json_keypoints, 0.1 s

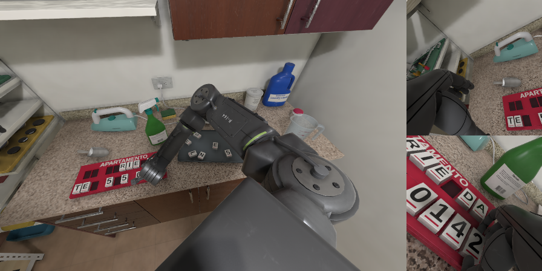R 475 -99 924, 0 0 -100, 89 -46 0, 23, tips 13 15 90, 13 64 91, 5 37 53, -8 36 47, -18 35 42. L 546 165 1296, 0 0 -100, -100 0 0, 81, tips 13 10 103, 18 -89 104, 3 -90 105, -11 -90 102, -24 -88 86. Base. Head -41 48. Camera 111 -52 1524, 50 -44 -74, -66 -75 0
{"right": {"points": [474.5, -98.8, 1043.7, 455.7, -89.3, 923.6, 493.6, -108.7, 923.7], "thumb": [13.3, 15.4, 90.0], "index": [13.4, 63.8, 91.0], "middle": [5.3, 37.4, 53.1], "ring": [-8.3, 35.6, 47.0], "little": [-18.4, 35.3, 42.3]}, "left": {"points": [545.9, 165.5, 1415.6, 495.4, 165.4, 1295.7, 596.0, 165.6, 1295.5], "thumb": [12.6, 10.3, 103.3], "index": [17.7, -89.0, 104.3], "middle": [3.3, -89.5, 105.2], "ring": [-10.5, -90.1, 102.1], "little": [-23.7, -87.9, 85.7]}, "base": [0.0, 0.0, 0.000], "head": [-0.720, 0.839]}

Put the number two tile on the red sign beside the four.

{"right": {"points": [475.5, -97.9, 1045.7, 455.6, -88.1, 925.7, 494.9, -108.1, 925.6], "thumb": [12.7, 13.9, 90.0], "index": [13.4, 65.3, 91.0], "middle": [5.4, 37.4, 53.0], "ring": [-8.4, 35.7, 46.9], "little": [-18.1, 35.3, 42.2]}, "left": {"points": [547.2, 165.7, 1415.3, 496.6, 165.6, 1295.4, 597.2, 165.8, 1295.2]}, "base": [0.0, 0.1, 0.000], "head": [-0.717, 0.839]}
